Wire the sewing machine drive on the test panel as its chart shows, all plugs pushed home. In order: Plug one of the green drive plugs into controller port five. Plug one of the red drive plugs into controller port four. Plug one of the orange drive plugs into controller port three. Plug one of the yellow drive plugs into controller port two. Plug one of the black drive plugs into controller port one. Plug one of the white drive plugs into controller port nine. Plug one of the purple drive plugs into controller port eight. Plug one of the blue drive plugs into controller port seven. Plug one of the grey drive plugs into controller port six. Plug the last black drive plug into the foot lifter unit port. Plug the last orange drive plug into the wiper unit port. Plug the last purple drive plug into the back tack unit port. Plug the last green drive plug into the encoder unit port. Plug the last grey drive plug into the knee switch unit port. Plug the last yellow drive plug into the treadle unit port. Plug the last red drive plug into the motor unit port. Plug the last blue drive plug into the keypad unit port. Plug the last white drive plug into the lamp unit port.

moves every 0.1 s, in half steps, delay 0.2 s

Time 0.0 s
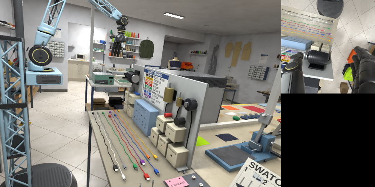C514 R454511609500600500445500583152t500408676i530590678m500590678r470590678e362406549

hold
Ri500503499r500503499
Ri500513494r500513494
Ri500520490r500520490
Ri500528482r500528482
Ri500522485r500522485
Ri500515489r500515489
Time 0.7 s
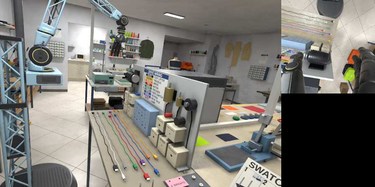C514 R454511609500600500445500583152t500408676i530605672m500590678r470605672e362406549

Ri500508494r500508494
hold
hold
Rt500504500m500497500
Rt500507500m500493500
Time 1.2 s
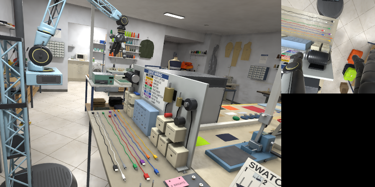C514 R454511609500600500445500583152t500407676i530624658m500590678r470624658e362406549

Rt500510500m500490500
Rt500511500m500489500
Rt500510499m500490499
Rt500508499m500489499
Rt500507499m500489499
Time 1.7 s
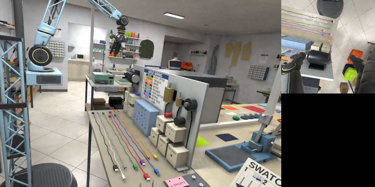C514 R454511609500600500445500583139t500417676i530624658m500580679r470624658e362406549

Rt500506500m500489500
Rt500507500m500489500
Rt500507500m500489500
Rt500508500m500489500
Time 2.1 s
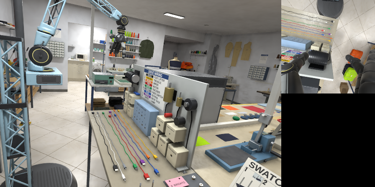C514 R454511609500600500445500583117t500426676i530624658m500566678r470624658e362406549

Rt500509500m500488500
Rt500509500m500488498
Rt500509500m500488492
Rt500509500m500488488
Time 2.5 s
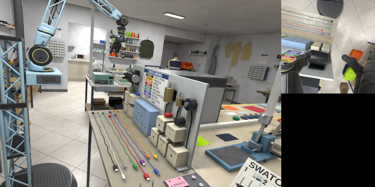C514 R454511609500600500445500583096t500434676i530624658m500553678r470624658e362406549

Rt500509500m500489485
Rt500509500m500490489
Rt500510497m500490494
Rt500511492m500491498
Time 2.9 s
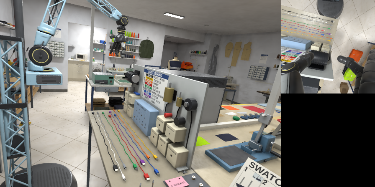C514 R454511609500600500445500583070t500444676i530624658m500537666r470624658e362406549

Rt500512487m500494500
Rt500511484m500496500
Rt500510488
Rt500509493
